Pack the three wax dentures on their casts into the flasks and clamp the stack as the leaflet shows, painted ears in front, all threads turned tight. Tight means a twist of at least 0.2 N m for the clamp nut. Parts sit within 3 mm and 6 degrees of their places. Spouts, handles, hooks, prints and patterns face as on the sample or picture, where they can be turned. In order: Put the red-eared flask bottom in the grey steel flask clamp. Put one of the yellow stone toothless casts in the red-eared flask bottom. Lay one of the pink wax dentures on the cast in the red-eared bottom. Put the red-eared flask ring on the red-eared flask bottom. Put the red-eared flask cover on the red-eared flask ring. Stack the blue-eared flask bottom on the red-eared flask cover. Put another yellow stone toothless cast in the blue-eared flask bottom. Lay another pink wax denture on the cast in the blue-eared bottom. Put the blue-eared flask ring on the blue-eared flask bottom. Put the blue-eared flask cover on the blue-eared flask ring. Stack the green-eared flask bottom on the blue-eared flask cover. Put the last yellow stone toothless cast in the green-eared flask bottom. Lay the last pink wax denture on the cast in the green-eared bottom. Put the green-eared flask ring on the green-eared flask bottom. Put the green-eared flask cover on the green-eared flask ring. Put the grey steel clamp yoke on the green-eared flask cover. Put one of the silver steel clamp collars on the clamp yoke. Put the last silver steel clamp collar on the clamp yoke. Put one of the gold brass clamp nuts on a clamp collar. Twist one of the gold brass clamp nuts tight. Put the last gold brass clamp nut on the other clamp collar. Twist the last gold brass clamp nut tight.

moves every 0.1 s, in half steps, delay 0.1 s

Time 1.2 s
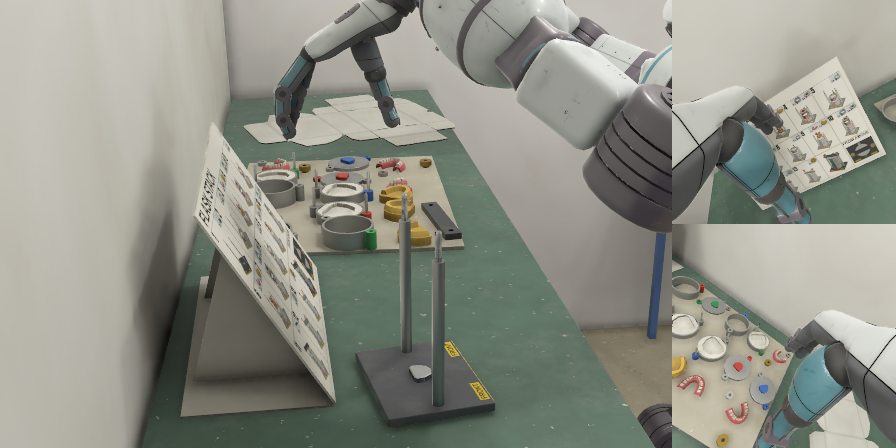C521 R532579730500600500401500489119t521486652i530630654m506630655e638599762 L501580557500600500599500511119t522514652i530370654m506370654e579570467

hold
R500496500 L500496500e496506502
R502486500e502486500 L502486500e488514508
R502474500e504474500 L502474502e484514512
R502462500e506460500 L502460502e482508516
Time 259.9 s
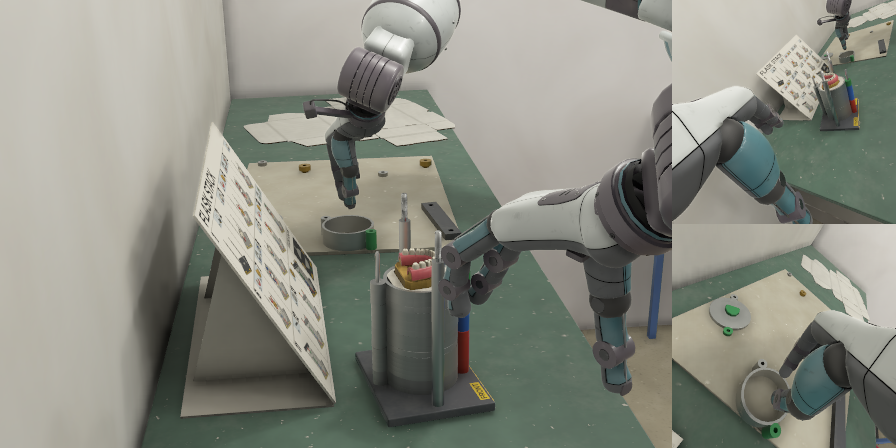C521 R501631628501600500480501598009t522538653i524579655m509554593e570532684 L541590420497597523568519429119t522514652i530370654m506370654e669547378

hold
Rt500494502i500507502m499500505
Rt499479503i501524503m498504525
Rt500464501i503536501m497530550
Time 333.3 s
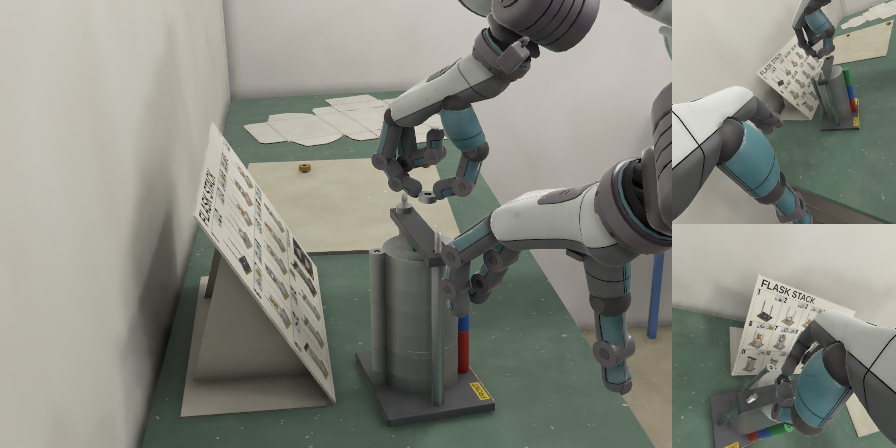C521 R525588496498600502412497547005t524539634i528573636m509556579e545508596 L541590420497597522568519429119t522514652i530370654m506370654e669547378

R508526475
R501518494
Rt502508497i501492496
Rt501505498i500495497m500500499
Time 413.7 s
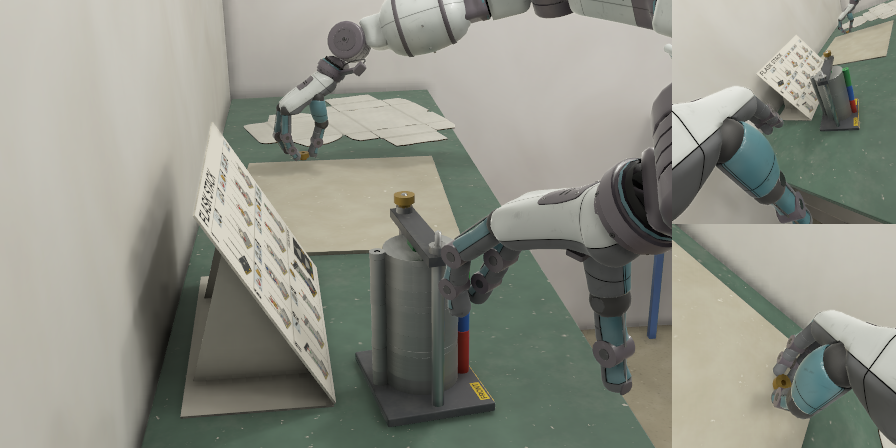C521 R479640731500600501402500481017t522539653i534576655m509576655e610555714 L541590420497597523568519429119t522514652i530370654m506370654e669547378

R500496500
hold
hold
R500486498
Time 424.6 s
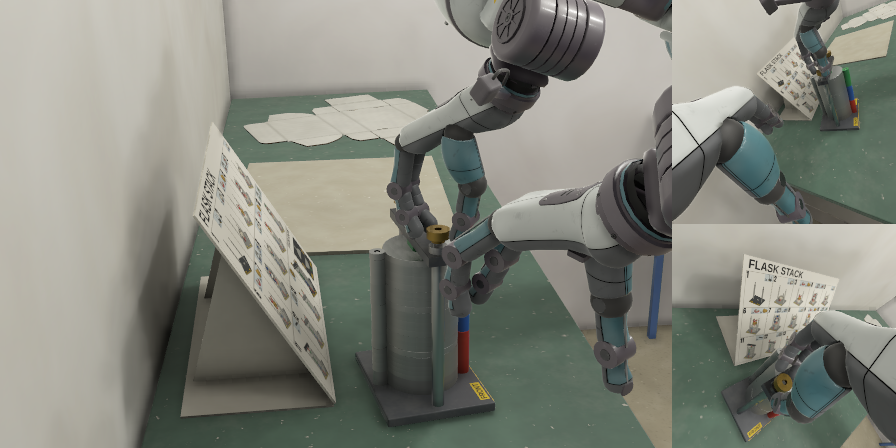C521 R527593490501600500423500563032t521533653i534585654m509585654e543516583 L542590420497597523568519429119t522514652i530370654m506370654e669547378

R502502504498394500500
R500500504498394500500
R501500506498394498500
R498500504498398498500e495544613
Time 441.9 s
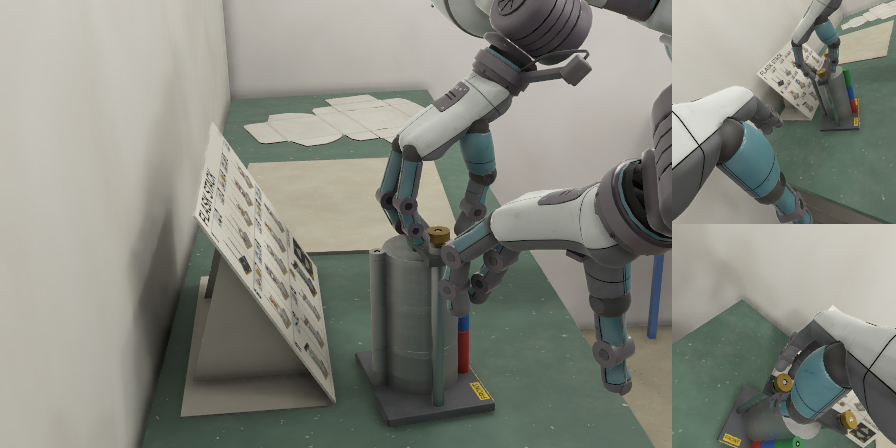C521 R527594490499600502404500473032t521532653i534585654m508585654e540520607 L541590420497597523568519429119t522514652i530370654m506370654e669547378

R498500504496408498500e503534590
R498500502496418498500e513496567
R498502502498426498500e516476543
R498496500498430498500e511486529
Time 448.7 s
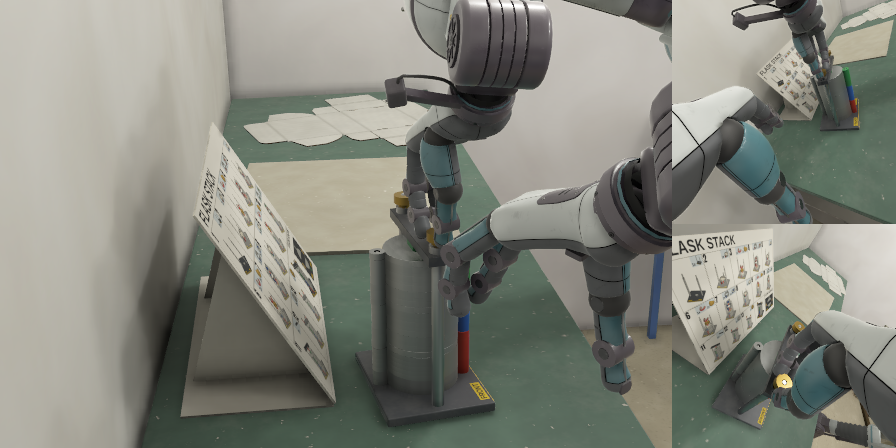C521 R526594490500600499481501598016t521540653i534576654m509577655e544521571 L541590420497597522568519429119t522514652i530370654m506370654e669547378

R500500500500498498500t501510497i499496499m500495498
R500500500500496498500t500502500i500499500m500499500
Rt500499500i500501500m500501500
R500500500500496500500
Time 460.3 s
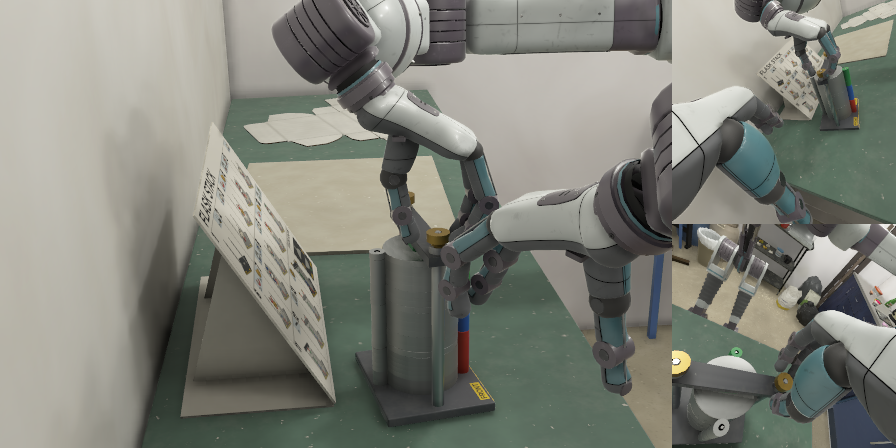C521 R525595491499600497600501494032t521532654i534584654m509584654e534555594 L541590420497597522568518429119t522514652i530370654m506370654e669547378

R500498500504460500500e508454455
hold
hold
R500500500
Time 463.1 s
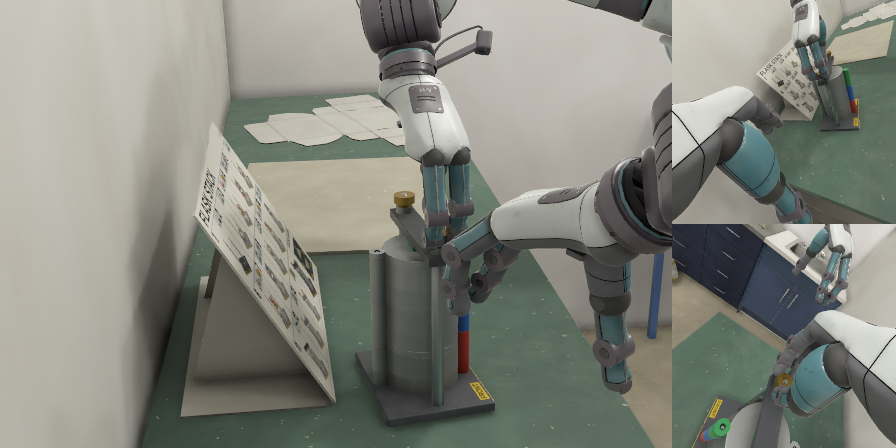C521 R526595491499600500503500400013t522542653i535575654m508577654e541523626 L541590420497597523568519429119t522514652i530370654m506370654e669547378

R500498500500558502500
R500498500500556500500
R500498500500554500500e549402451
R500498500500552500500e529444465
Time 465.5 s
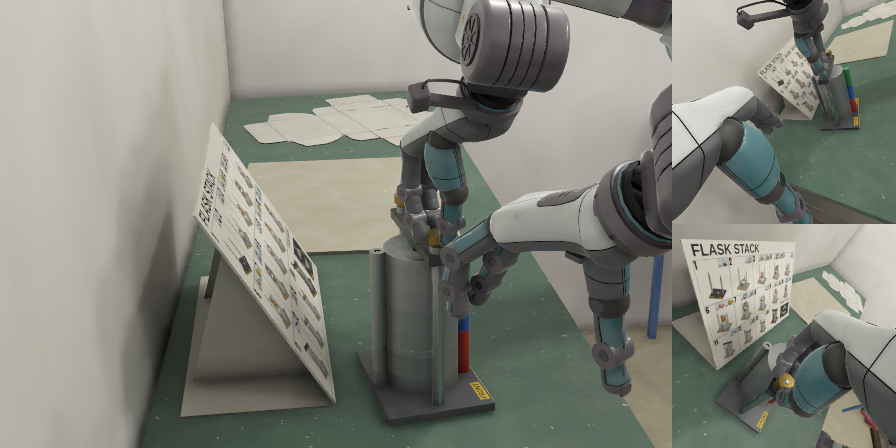C521 R526595489500600500468500595014t515542652i534572654m509580655e543523574 L541590420497597523568519429119t522514652i530370654m506370654e669547378

hold
Rt514532487
Rt511525492i497490497m498485494
Rt503509498i499497499m499494498
R502498502498500498500t499500500i500500499m501500500
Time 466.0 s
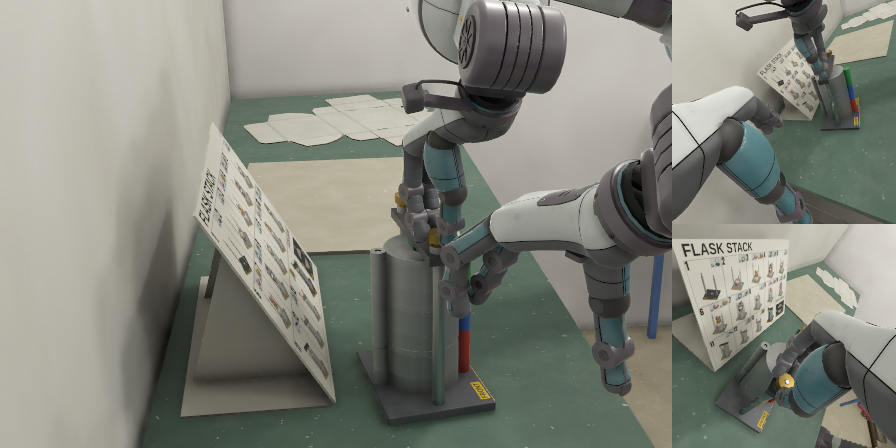C521 R526595490500600500469500595014t516542653i534572654m509580655e543522573 L541590420497597523568519429119t522514652i530370654m506370654e669547378

Rt500500499i500501500m501501500
Rt501500500i500501500
Rt501500500i500501500m500501500
Rt501498500i499503500m500502500
Rt503493500i500508500m499506499
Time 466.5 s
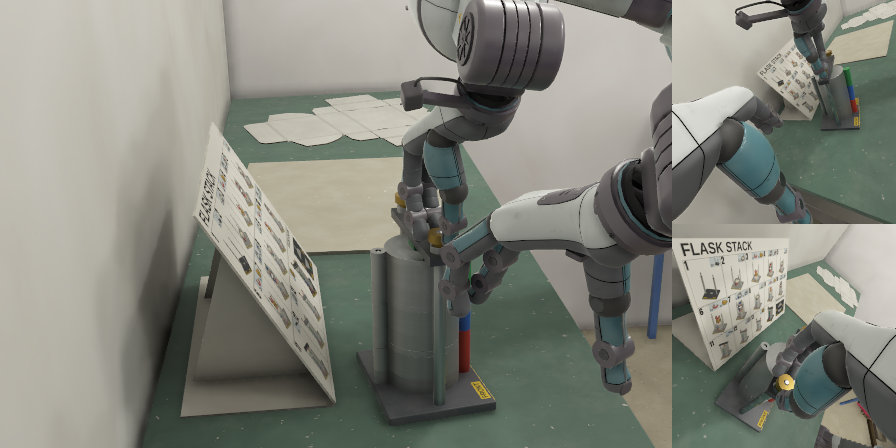C521 R526594490500600499469501595019t514539653i535574654m510582655e543522573 L541590420497597523568519429119t522514652i530370654m506370654e669547378

R502500500500496500500t505491500i499510500m499506499
R502500500500482500500t505494500i499509500m499503499
R502500500500466500500t503498500i499503500m500499500
R502500500500444500500m500497500
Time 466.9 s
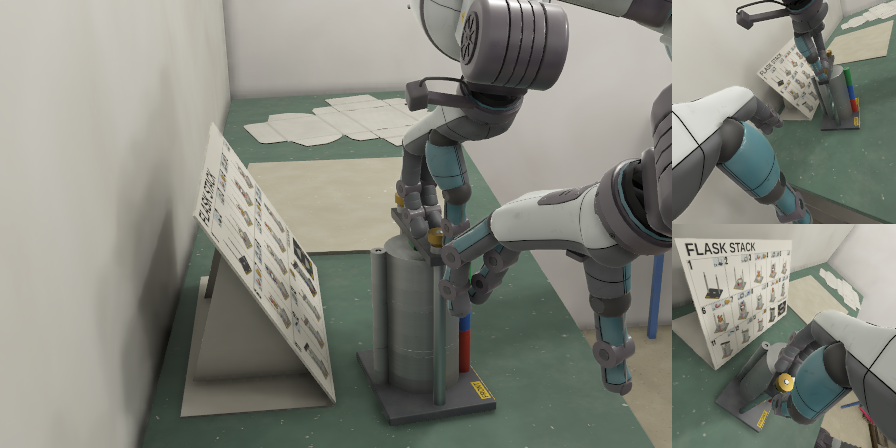C521 R527594490501600500464501593035t519531653i534585654m509588654e543522574 L541590420497597523568519429119t522514652i530370654m506370654e669547378

R502500502500424500500t501501500i500498500m500497500e499474546
R502498504500414500500
R502498504500412500500m500499500e495478575
R502500504498414500500
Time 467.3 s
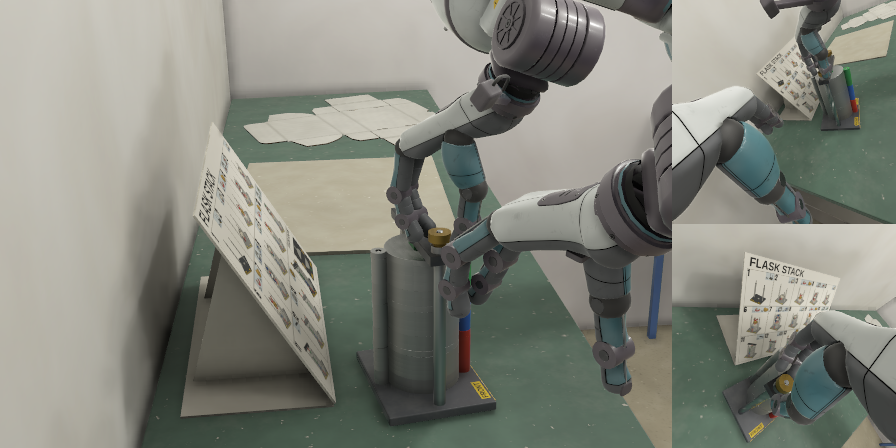C521 R527594490501600501424500564032t521532653i534584654m509585654e542518583 L541590420497597523568519429119t522514652i530370654m506370654e669547378

R500500502498414500500e493496589
R500500502498414500500
R500500504498416500500e495508597
R500502504498430498500
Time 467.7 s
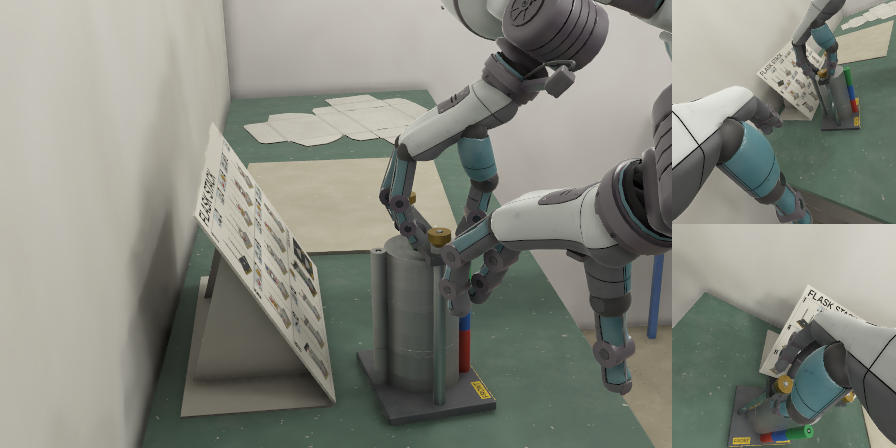C521 R527594490500600502400499507032t521532653i534584654m509585654e541516600 L541590420497597523568519429119t522514652i530370654m506370654e669547378

R500500504498450498500
R500500500498472498500
hold
R500500498
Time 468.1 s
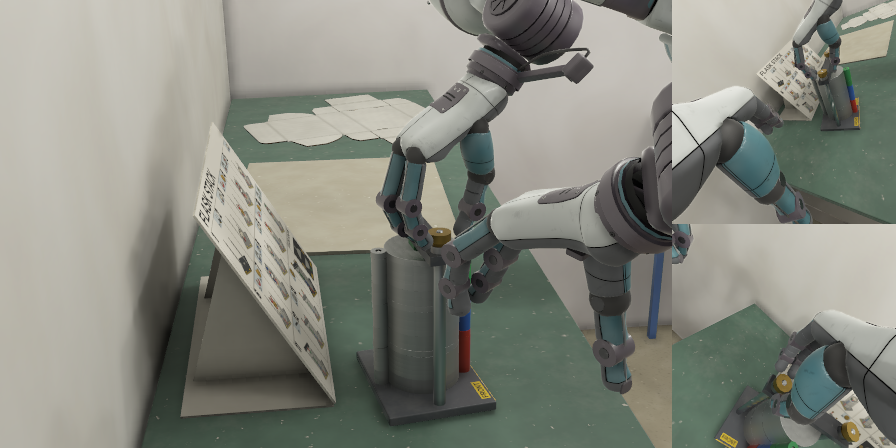C521 R527594491499600501405500469032t521532653i534584654m509585654e541519612 L541590420497597522568519429119t522514652i530370654m506370654e669547378

hold
Rm500499500
R500500502500502500500t500503500i500497500m500495500
hold
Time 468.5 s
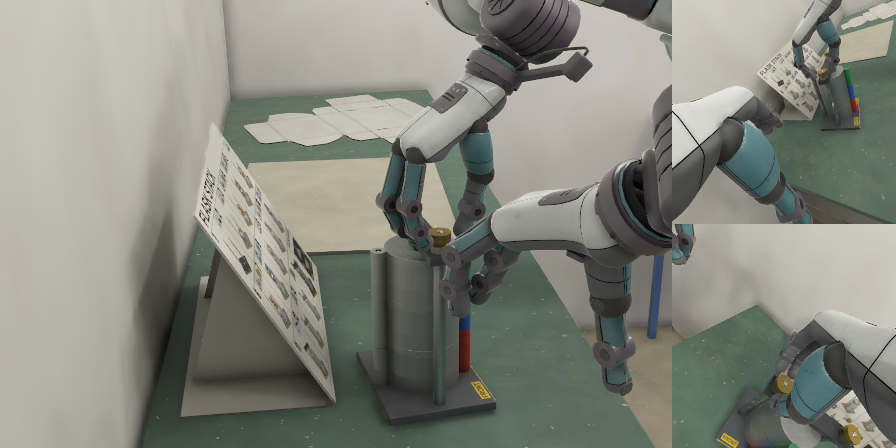C521 R527594491500600501405500468032t521532653i534584654m509584654e540519613 L541590420497597523568519429119t522514652i530370654m506370654e669547378

R500500500500502500500t500503500i500497500m500495500
R500500498t500503500i500497500m500495500
Ri500497500m500495500
Rt500503501i500497501m500501500
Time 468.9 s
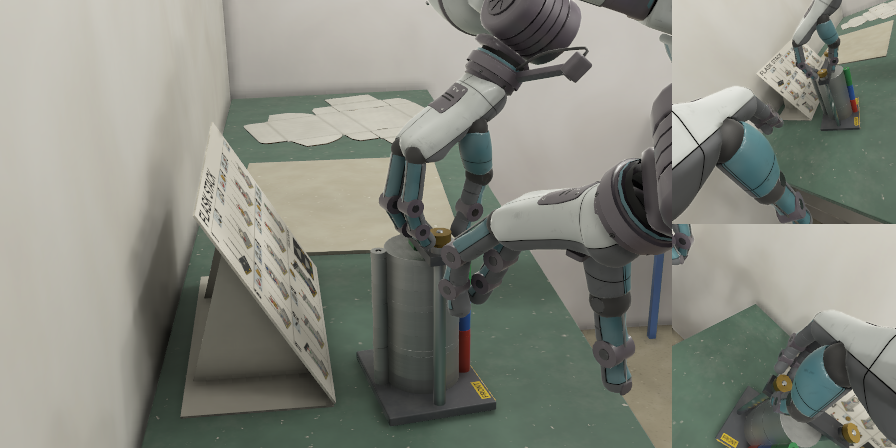C521 R527594491500600501405500469023t521536653i534580654m509578654e540519612 L541590420497597522568519429119t522514652i530370654m506370654e669547378

Rt500498501i500497501m500501500
Rt500498500i500495500
Ri500493500
Rt500503499i500498499m500499499
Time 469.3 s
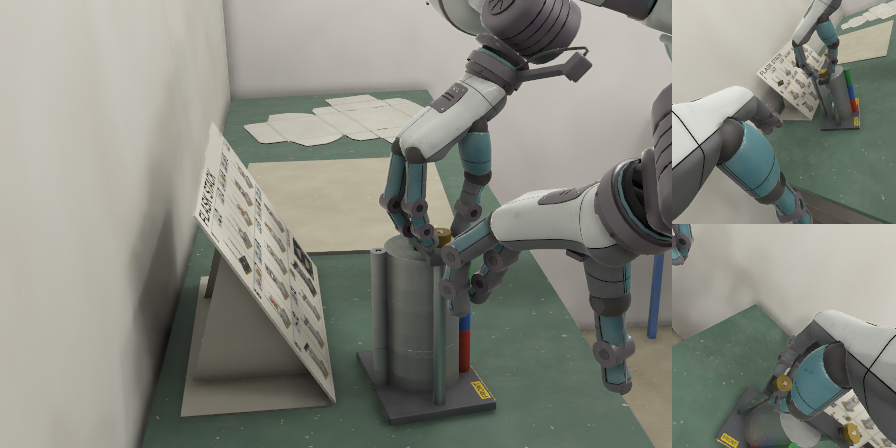C521 R527594491500600501405500469022t521535654i534576655m509579655e540519612 L541590420497597522568519429119t522514652i530370654m506370654e669547378

Rt502516496i499494497m499493497
Rt503527492i498488495m499488495
Rt503526492i498487496m499488496
Rt502522493i498489496m499490496
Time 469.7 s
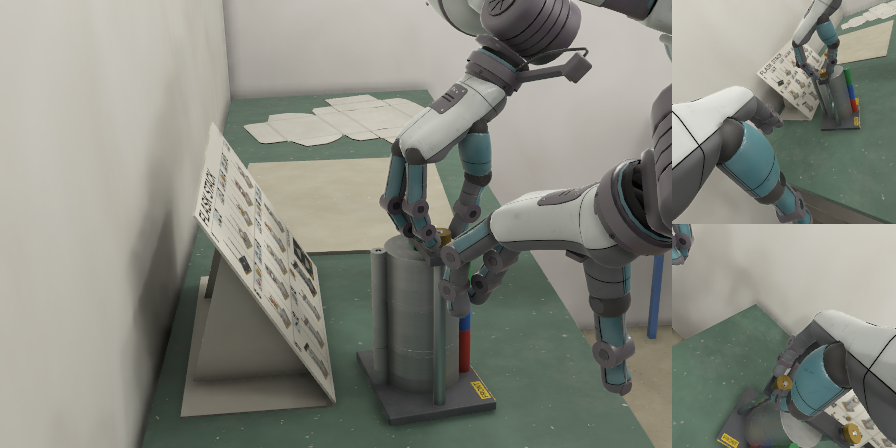C521 R527594490500600501405500469016t522539653i534574654m509577654e540519612 L541590420497597523568519429119t522514652i530370654m506370654e669547378

Rm499489496
R500500500500502500500
R500500502500514500500
R500500500500528500500e501490472
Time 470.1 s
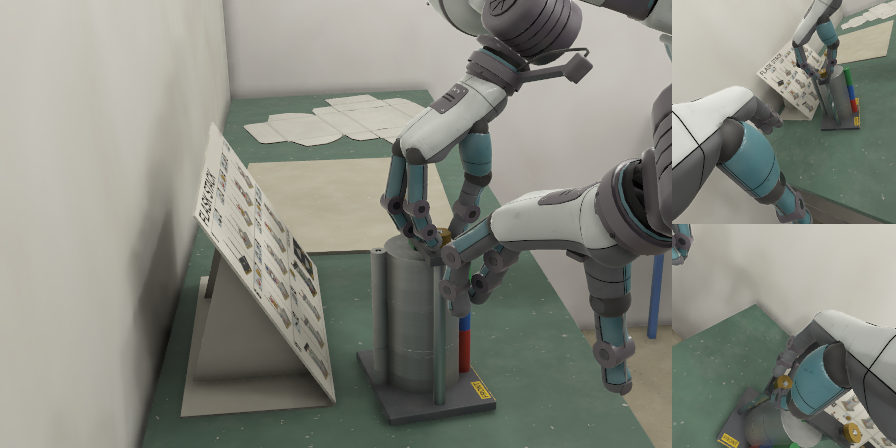C521 R527594490500600501404500471016t521539653i534573654m508577654e540519612 L541590420497597523568519429119t522514652i530370654m506370654e669547378

R500500500500536500500t502523492i497488496m500488495
R500498500500538500500t504526491i497487496m500486494
R500500500500538500500t505529489i497487495m499485493e504486459
R500500502500536500500t507531488i497486494m499483492
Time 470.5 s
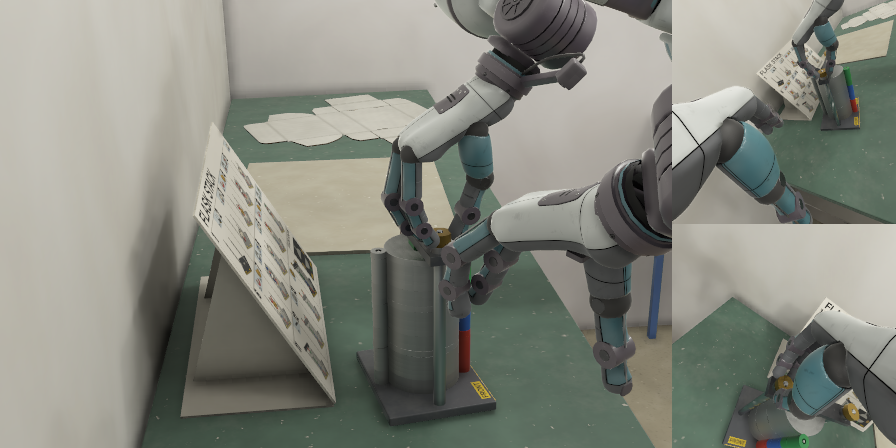C521 R527594490500600500400500496015t518540652i534572654m509578654e541518605 L541590420497597522568519429119t522514652i530370654m506370654e669547378

R500498502502522502500i498487495
Rt509530489
hold
hold
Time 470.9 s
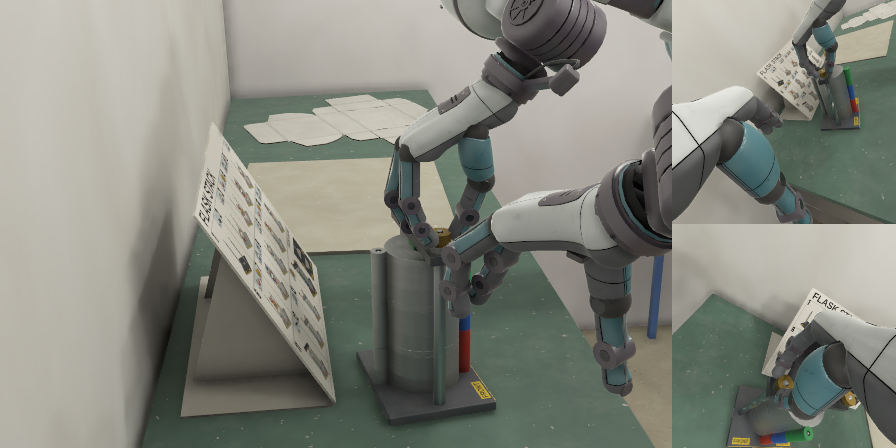C521 R527595490500600501400500509013t517541652i535571654m509577654e541516600 L541590420497597523568519429119t522514652i530370654m506370654e669547378

Rt508523493i497491497m499487495
Rt502508498i499497499m500496498
Rt500499500i500500499m500501500
Ri500501500
hold
Rt500500499i500501500m500501500
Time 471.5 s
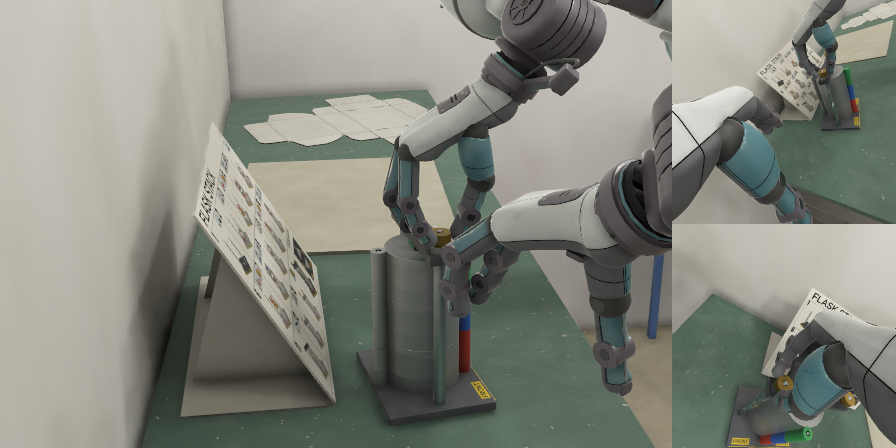C521 R527594490500600501400499509017t516538652i535573654m509579654e541516600 L541590420497597523568519429119t522514652i530370654m506370654e669547378

R500500500t500498500i500502500m500503500
Rt502494500i500509500m500507500
Rt504491501i499513500m500507500
Rt504494501i499509500m500504500
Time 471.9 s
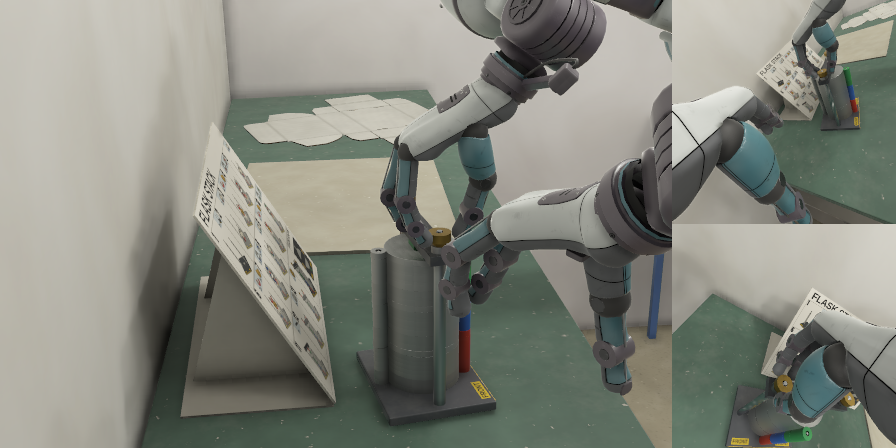C521 R527594490500600501400499509027t518534652i535579654m509584654e541516600 L541590420497597523568519429119t522514652i530370654m506370654e669547378

Rm500501500
Rt501500500m500499500
R500498500
R500488500
R500474500
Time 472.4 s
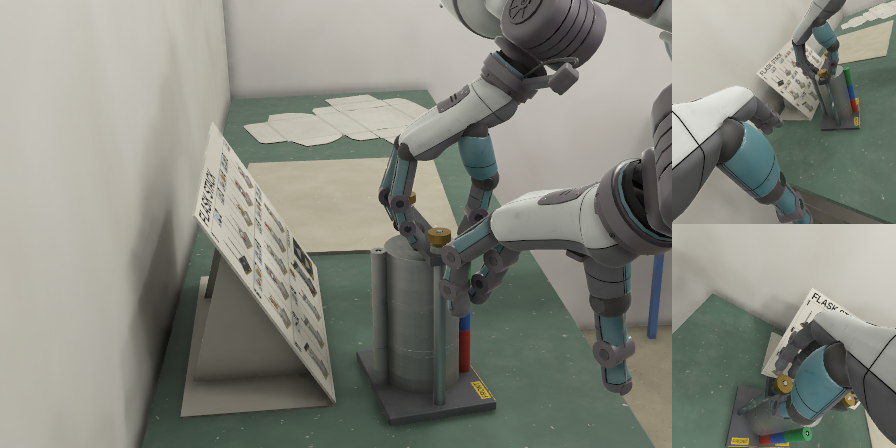C521 R527594490500600501400500509035t521530653i534586654m509586654e541516600 L541590420497597523568519429119t522514652i530370654m506370654e669547378

R498452504500494500500
R499436512500486498500
R497442532500474498500e511478567
R493460551500466500500e511486591
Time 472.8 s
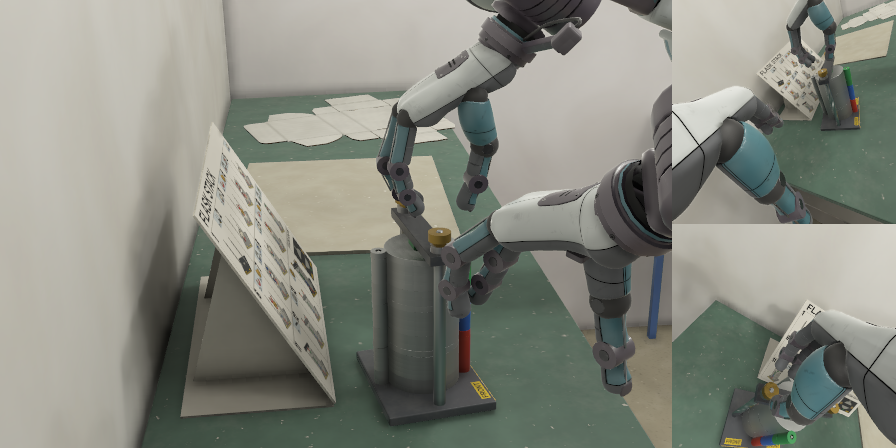C521 R527583492500600501400500502035t521530653i534586654m509586654e543513603 L541590420497597523568519429119t522514652i530370654m506370654e669547378

R490478563498464500500
R489488567498464500500
R489494569500462498500
R491492567500462498500e519524607
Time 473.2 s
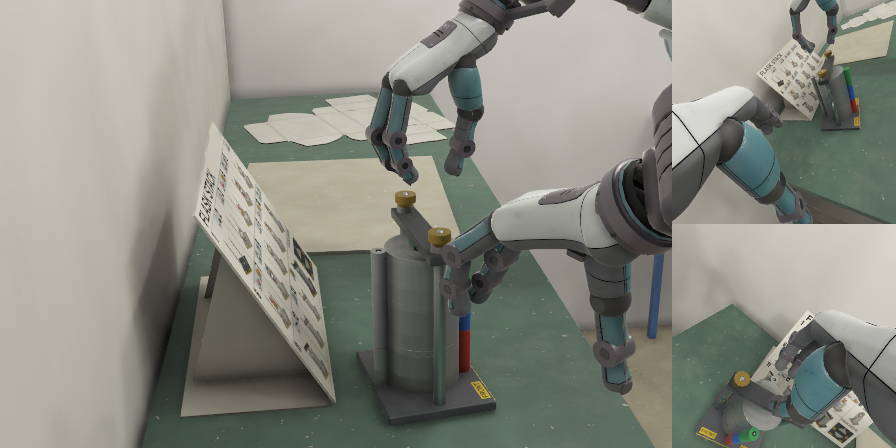C521 R525579505499600501403499475035t521530653i534586654m509586654e545513624 L541590420497597523568519429119t522514652i530370654m506370654e669547378

R491492567500466500500e524520600
R490492565500470500500e525522594
R493494553500482498500e521518570
R494496537500492498500
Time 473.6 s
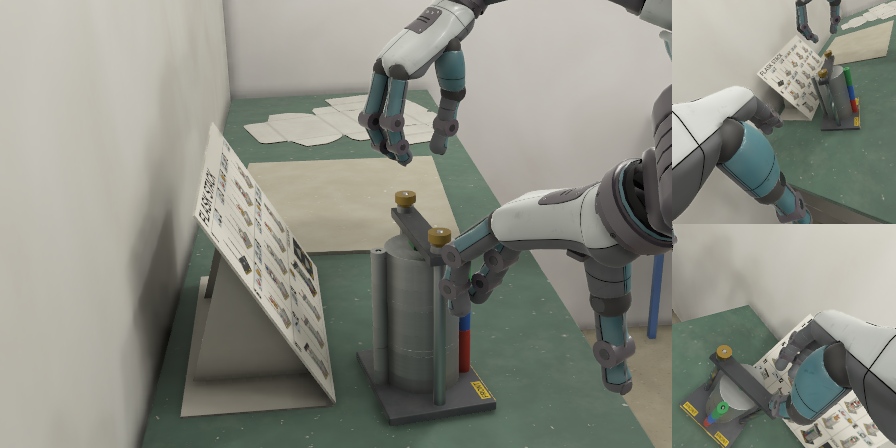C521 R523577519499600501412499453035t521530653i534586654m509586654e549518645 L542590420497597523568519429119t522514652i530370654m506370654e669547378

R498500516
hold
hold
hold
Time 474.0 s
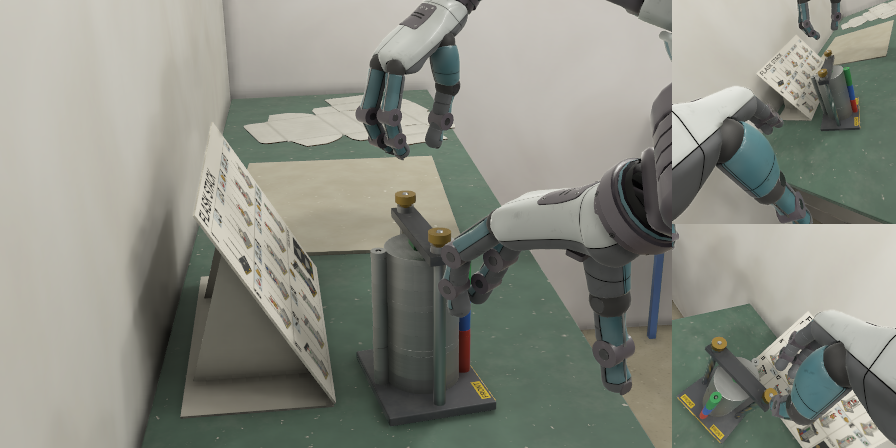C521 R522577522499600500413500451035t521530653i534586654m509586654e551519651 L541590420497597523568519429119t522514652i530370654m506370654e669547378

hold
hold
hold
hold
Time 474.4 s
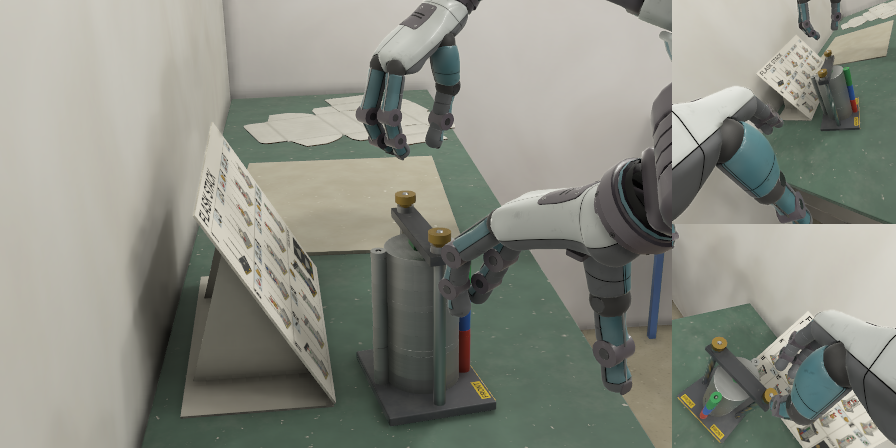C521 R523577523500600501413500451035t521530653i534586654m509586654e551519651 L541590420497597522568519429119t522514652i530370654m506370654e669547378

hold
hold
hold
hold
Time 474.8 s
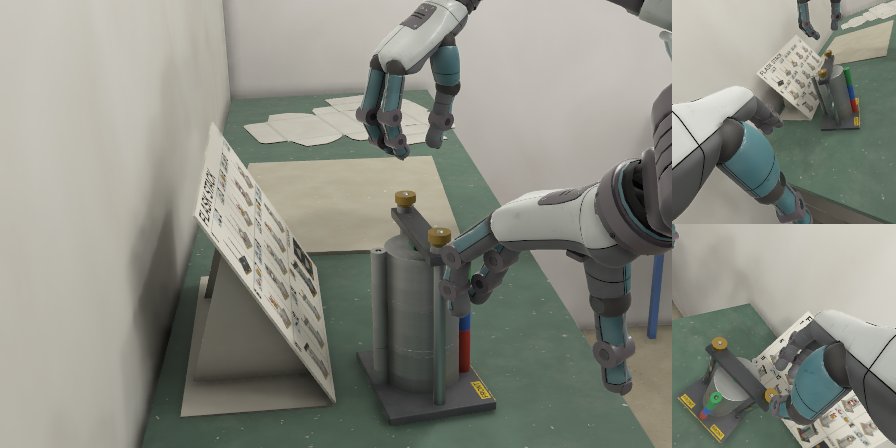C521 R523577522500600501413500451035t521530653i534586654m509586654e551519651 L541590420497597523568519429119t522514652i530370654m506370654e669547378

hold
hold
hold
hold
